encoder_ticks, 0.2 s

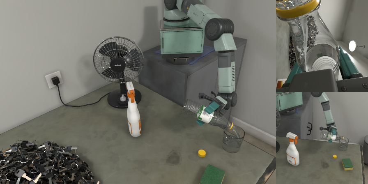R joints -30 99 -12 58 74 -82 -127, 644 40 161, 77 -62 17, 9 36 93, 61. Camera 1292 -132 716, -83 -11 -55, -8 99 -8
1701,3178,1914,2712,2886,1117,600,61

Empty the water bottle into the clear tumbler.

1694,3180,1903,2709,2884,1106,558,56
